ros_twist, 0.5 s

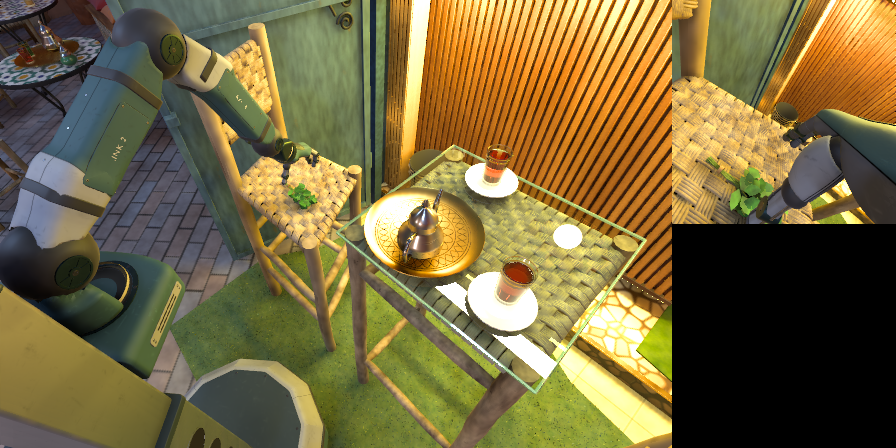R 622 -189 832, 12 16 -98, 79 -61 -1, 96, tips 15 -9 124, 21 102 125, 4 102 125. Camera -206 -444 1552, 65 12 -75, 10 -99 -7

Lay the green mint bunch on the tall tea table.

twist: {linear: {x: -0.002, y: -0.009, z: -0.089}, angular: {x: 0.01, y: 0.00, z: 0.00}}
gripper: {position: 0.096}
thumb: {thumb_x: 0.000, thumb_y: 0.000, thumb_z: 0.000}
index: {index_x: 0.000, index_y: 0.000, index_z: 0.000}
middle: {middle_x: 0.000, middle_y: 0.000, middle_z: 0.000}
